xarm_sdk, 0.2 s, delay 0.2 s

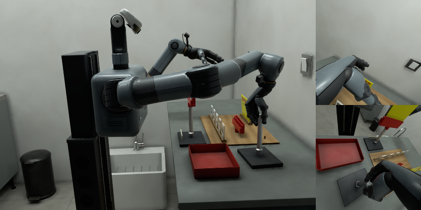R 590 -46 1010, 25 -28 -93, -62 69 -37, 11, tips 16 33 123, 25 62 124, 6 59 124, -14 57 121. L 443 392 1186, 59 -59 -55, -71 -71 1, 96, tips 17 13 122, 29 -106 124, 6 -107 125, -18 -107 121. Base. Camera 326 -1173 1384, -11 96 -26, 99 10 -5
right.set_servo_cartesian([589.6, -46.2, 1010.2, -158.2, -0.2, -138.0])
right.set_gripper_position(102)
right.move_thumb(15.9, 33.0, 122.8)
right.move_index(24.9, 62.5, 124.3)
right.move_middle(5.6, 59.4, 123.7)
right.move_ring(-13.5, 57.5, 120.9)
left.set_servo_cartesian([443.2, 391.6, 1186.2, 179.5, -56.8, -44.7])
left.set_gripper_position(850)
left.move_thumb(16.8, 12.6, 122.0)
left.move_index(29.1, -105.9, 123.5)
left.move_middle(5.6, -106.9, 124.6)
left.move_ring(-18.0, -107.0, 121.0)
base.move(0.0, 0.0, 0.0)

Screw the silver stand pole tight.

right.set_servo_cartesian([591.8, -46.2, 1010.1, -158.0, 0.2, -188.1])
right.set_gripper_position(2)
right.move_thumb(19.0, 46.8, 118.6)
right.move_index(23.9, 55.1, 121.8)
right.move_middle(5.6, 56.7, 122.5)
right.move_ring(-13.7, 57.0, 120.9)
left.set_servo_cartesian([443.0, 391.7, 1186.1, 179.5, -56.8, -44.7])
